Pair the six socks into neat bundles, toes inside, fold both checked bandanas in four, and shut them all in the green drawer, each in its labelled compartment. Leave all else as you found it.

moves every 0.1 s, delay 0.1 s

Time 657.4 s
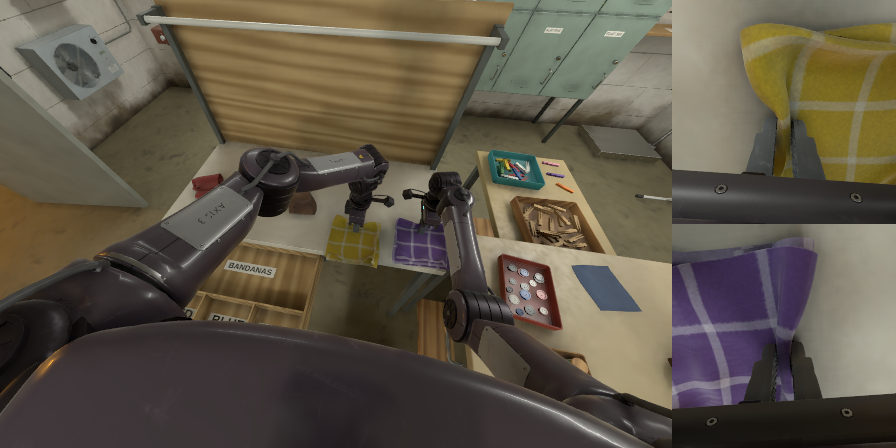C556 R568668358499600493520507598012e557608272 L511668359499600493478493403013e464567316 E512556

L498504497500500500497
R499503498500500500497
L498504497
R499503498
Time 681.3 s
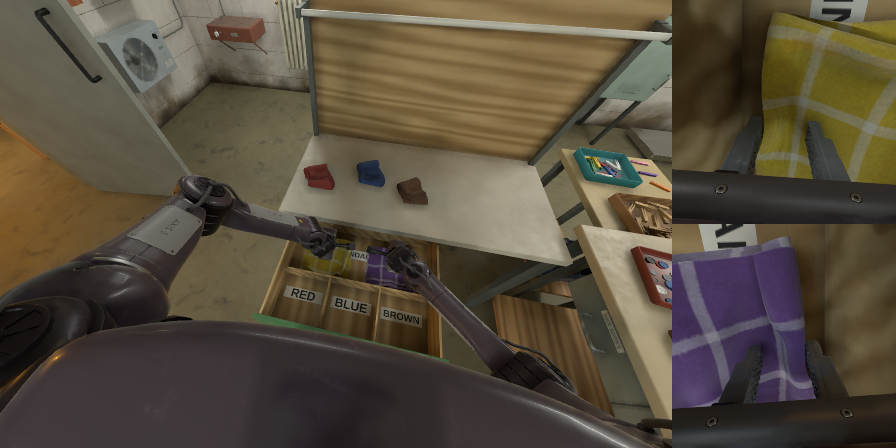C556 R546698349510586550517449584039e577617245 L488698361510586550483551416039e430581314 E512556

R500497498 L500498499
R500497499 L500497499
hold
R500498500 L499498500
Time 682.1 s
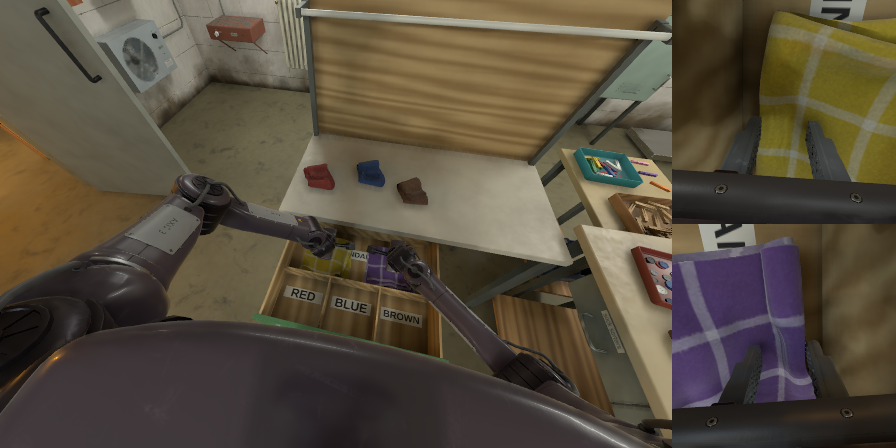C556 R546697349510586550517449584040e577616245 L488697361510586550483551416040e429580314 E512556

hold
R499497499500500500520 L500497499500500499520
R499495498 L500495498
R499491496499500500500 L499491497
R500488495 L499488496
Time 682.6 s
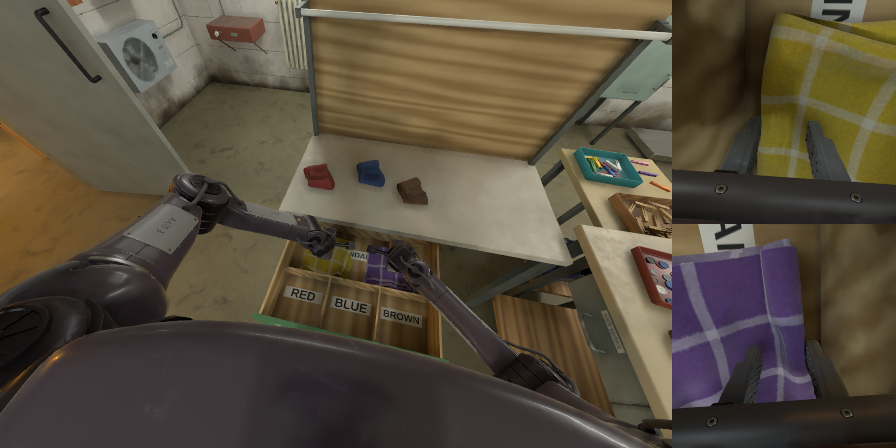C556 R546696349510586550517449584042e577616244 L488696360511586550483551416044e428580315 E512556

R499485495 L499485494
R498483493499500500500 L499483493
R498480492498500500500 L498480493499500501500
R499478491498501500500 L498478491497500501500
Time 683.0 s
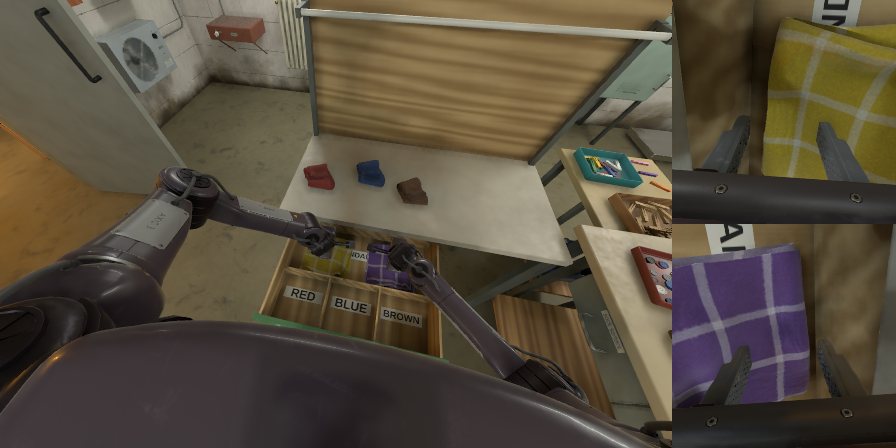C556 R546690346510587549517450585060e579616242 L488690358511586550483551416060e424576315 E512556

R498475489497500500500 L498475490496500501500e491485503
R497473488496500501500 L497472488496500501500e491484503
R497471488495500501500 L497470487496500501500e490484502
R497470487495500501500 L497470486495500501500e491486501
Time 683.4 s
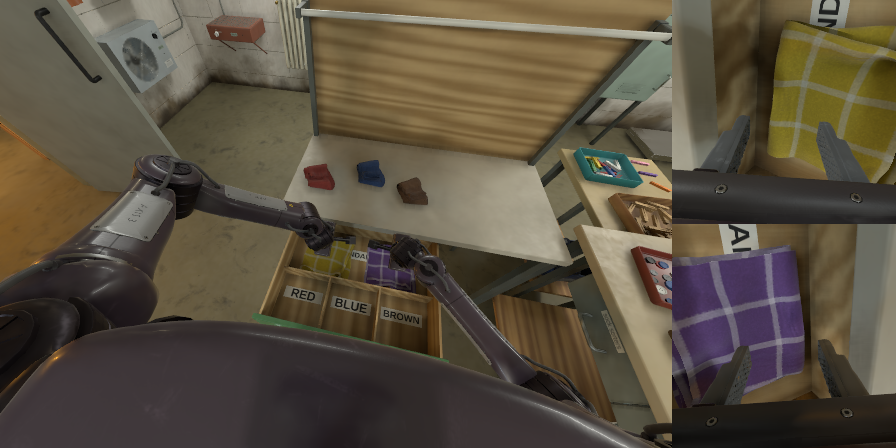C556 R545679342510589545518454587060e580617237 L487679354510589545482546413060e419570316 E512556

R497469486495500501500 L498470487494500501500e492486501
R497470487495500501500 L497471487495500501500e494485501
R498473489495500501500 L498473488496499501500e496488501
R498478490496500501500 L498477489496499501500
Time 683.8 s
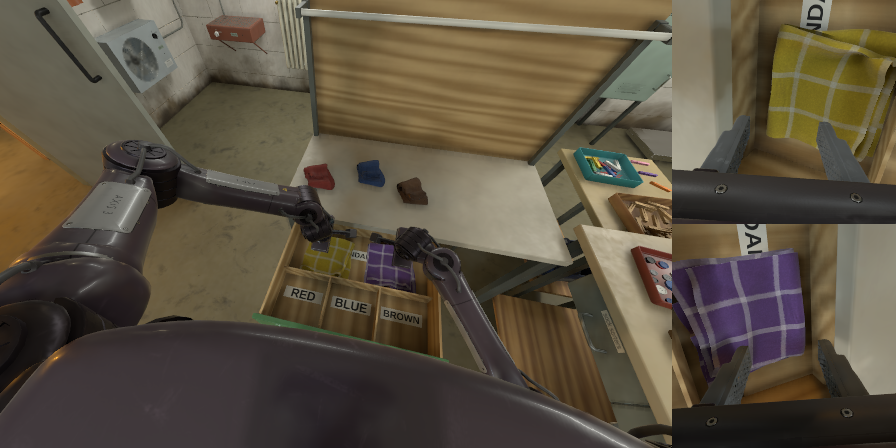C556 R544666337508592538518461590060e571621232 L486666349509592539482539410060e415563317 E512556

R498484492497501500500 L498483492497500501500
R499489495498501500500 L499489496498500501500
R500495497 L500496497
L501498499
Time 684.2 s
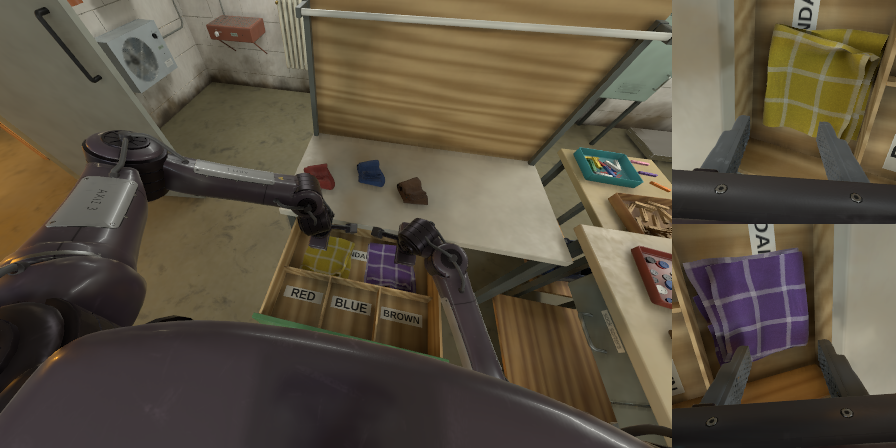C556 R543659334507594533519466592060e562623231 L485659345507594534482535408060e413560317 E512556

hold
hold
R501500494501500500460 L497497500500500500540
R502500487502500499460 L494494501499500500540
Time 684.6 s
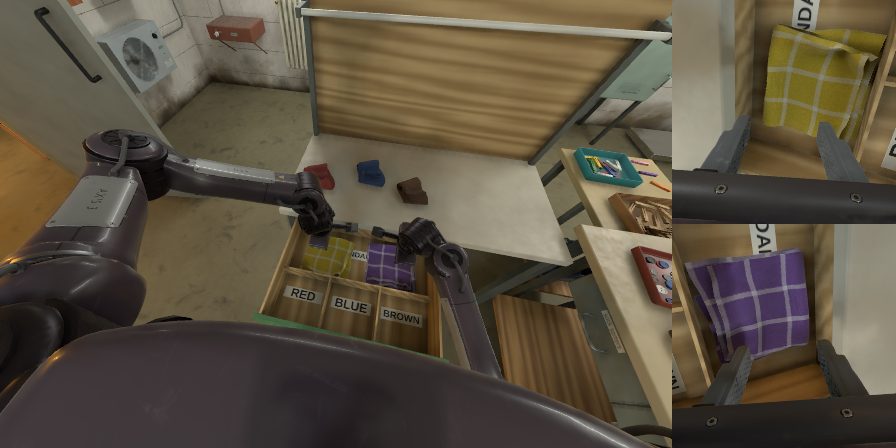C556 R543658333507594533519466592060e562623231 L485658345507594534482535408060e413559317 E512556

R504501477504500499460 L490490503498500500540
R505503468506499499500 L486487505498500501540
R506504460507499499460 L481483506497500501540
R506503456508500499466 L480481508497500501500
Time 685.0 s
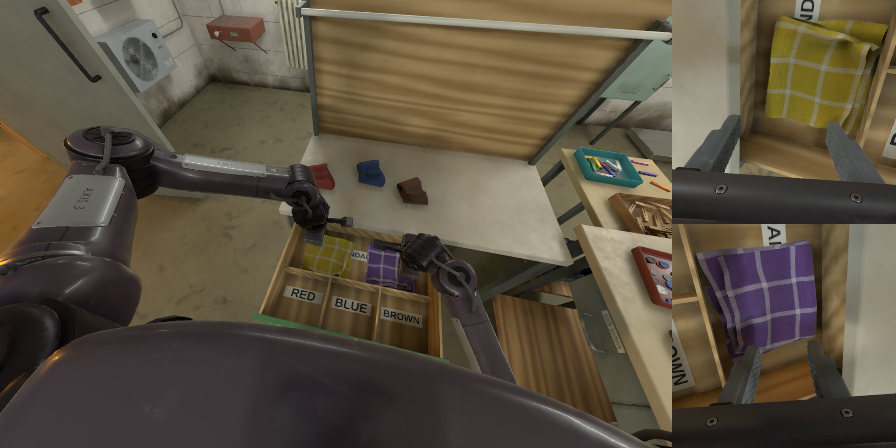C556 R545659324509592539518460590034e572621220 L481655347507595532482532407084e409557315 E512556

R505503457507500499500e570456479 L480482508497500501500
R505504461507499499500e561451493 L482484508497500501500
R504504464506499499500e549455505 L483486507
R505504467506500498500e533466511 L485487506498500500500
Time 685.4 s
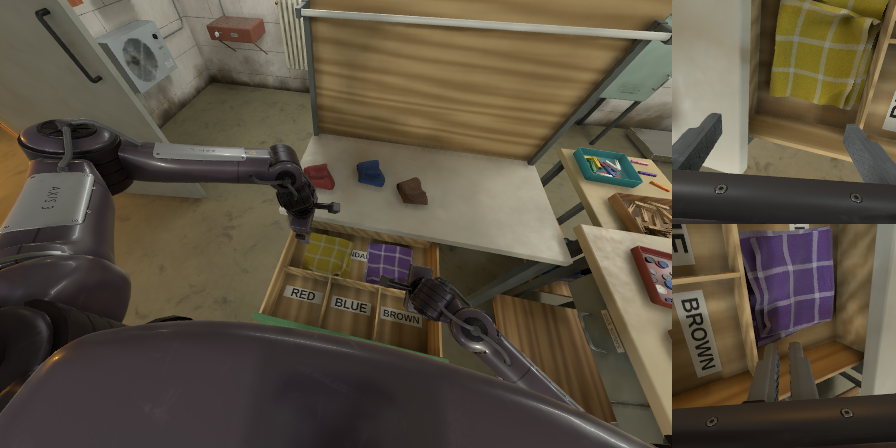C556 R547660309509588547518452586008e601602212 L473648350506596528481528406109e402552313 E512556

R504503468506501499500e516481507 L486489504497500500500
R504504465506501499500e504494496 L486489504
R503505460507501498500e495502484 L486489504498499501500
R503505455509501497500e492503478 L486489504497500501500
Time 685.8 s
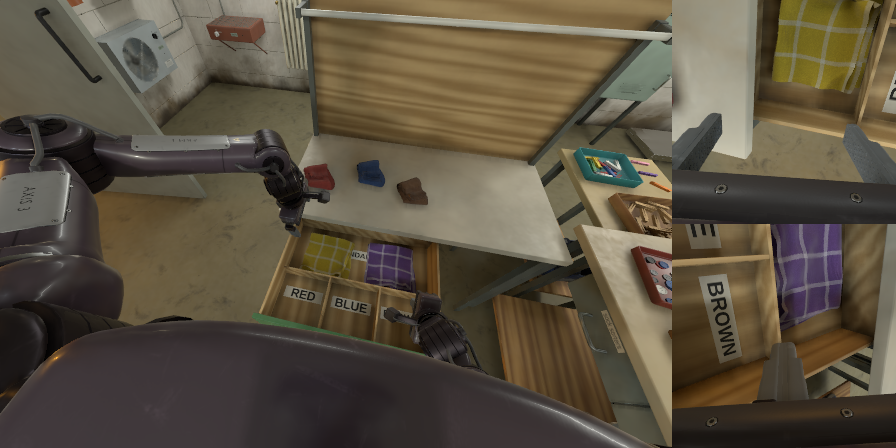C556 R549662292510582556516443580000e611592214 L466642353505597524481525405109e398550310 E512556

R503506453510501497500 L487491504497500501500
R502507453509501497500 L487493504
R501506454509500498500e489495468 L488493504498500500500
R500508457509500498500e486494463 L489494503498500500500
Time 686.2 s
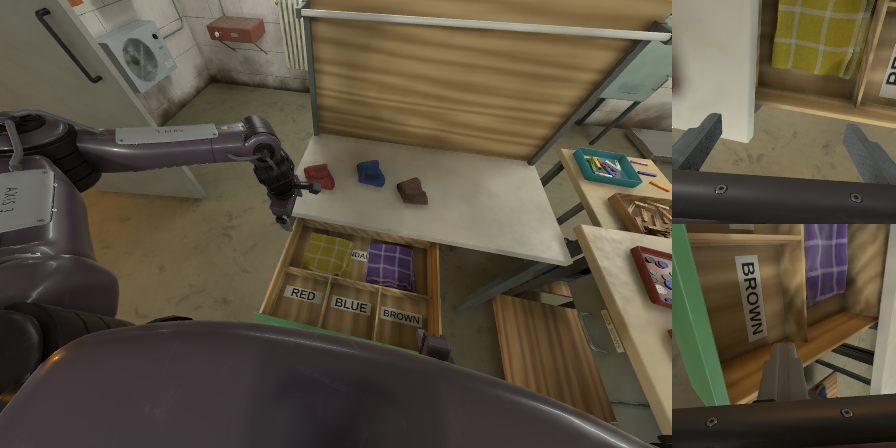C556 R551665272513573567515432572000e608592204 L460638356504598520481521404109e395548308 E512556

R499511460508500498500e484496467 L490495502498500501500
R498515468507500498500e483499473 L493496501
R498519477505500499500e482502479 L497498501
R498522486503500500500e483504484 L499499500
